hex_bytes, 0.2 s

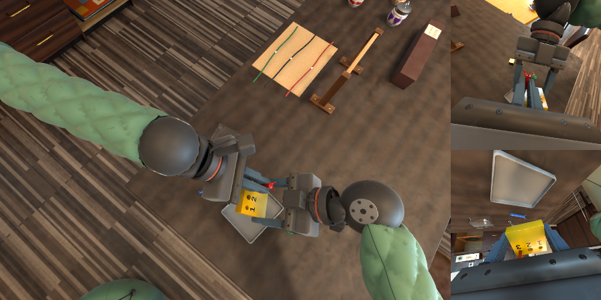R 109 521 70, -69 71 13, -19 0 -98, 69. L 99 461 95, 78 60 -15, -19 0 -98, 7. Camera 642, 5 94 34, 100 -6 0

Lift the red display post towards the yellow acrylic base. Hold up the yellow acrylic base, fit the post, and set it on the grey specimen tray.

80080080080080080074F7C6808800800800800FFF
